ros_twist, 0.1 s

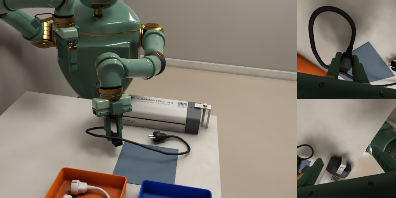R 538 -100 216, 0 0 -100, -91 -41 0, 110. L 750 51 57, 29 5 -96, -34 94 -5, 24. Camera 1531 26 639, -86 14 -50, 13 99 6

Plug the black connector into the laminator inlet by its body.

right_twist: {linear: {x: 0.000, y: 0.000, z: 0.000}, angular: {x: 0.00, y: 0.00, z: 0.00}}
right_gripper: {position: 0.110}
left_twist: {linear: {x: -0.033, y: -0.008, z: 0.003}, angular: {x: -0.22, y: -0.17, z: 1.23}}
left_gripper: {position: 0.000}
